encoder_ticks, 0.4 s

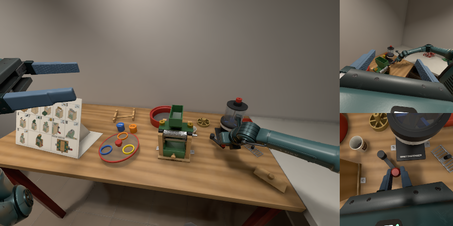R joints 75 43 -93 92 -131 54 56, 601 -194 962, 57 7 -81, 14 -99 1, 22. L joints 32 37 36 137 -74 87 -4, 328 232 1353, 55 -83 -7, -83 -54 -12, 110. Torso joints 488. Base. Camera 117 12 1435, 82 11 -56, 14 -99 0
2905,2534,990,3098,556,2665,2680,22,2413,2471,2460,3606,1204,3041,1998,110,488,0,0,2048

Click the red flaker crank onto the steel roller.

2938,2627,991,3112,784,2565,2302,0,2413,2471,2460,3605,1204,3042,1997,110,488,0,0,2048
